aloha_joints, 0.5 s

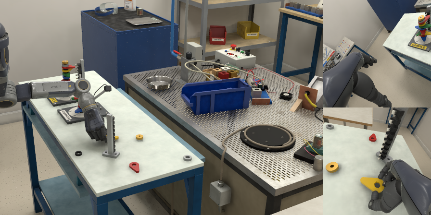R joints -5 43 81 73 -86 -77 123, 287 -564 6, 5 -40 -91, -99 -11 0, 19, tips 17 23 106, 17 69 107, 6 44 71, -10 40 64, -21 39 57. L joints 7 105 -81 89 -112 94 -100, 492 -50 341, 0 0 -100, -100 0 0, 96, tips 15 12 123, 21 -106 124, 4 -106 125, -13 -107 122, -28 -104 102. Torso joints 648. Base. Camera -1335 -691 886, 91 -5 -41, -5 -100 2
[0.115, 1.837, -1.411, 1.549, -1.949, 1.644, -1.742, 1.00, 0.015, 0.012, 0.123, 0.021, -0.106, 0.124, 0.004, -0.106, 0.125, -0.013, -0.107, 0.122, -0.028, -0.104, 0.102, -0.085, 0.756, 1.415, 1.268, -1.504, -1.349, 2.146, 0.20, 0.017, 0.023, 0.106, 0.017, 0.069, 0.107, 0.006, 0.044, 0.071, -0.010, 0.040, 0.064, -0.021, 0.039, 0.057, 0.648, 0.000, 0.000, 0.000]

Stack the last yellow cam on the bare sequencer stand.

[0.115, 1.837, -1.411, 1.549, -1.950, 1.643, -1.741, 1.00, 0.015, 0.012, 0.123, 0.021, -0.106, 0.124, 0.004, -0.106, 0.125, -0.013, -0.107, 0.122, -0.028, -0.104, 0.102, -0.223, 0.854, 1.349, 1.453, -1.541, -1.416, 1.908, 0.15, 0.017, 0.025, 0.106, 0.017, 0.065, 0.107, 0.006, 0.044, 0.066, -0.010, 0.040, 0.059, -0.021, 0.041, 0.053, 0.648, 0.000, 0.000, 0.000]
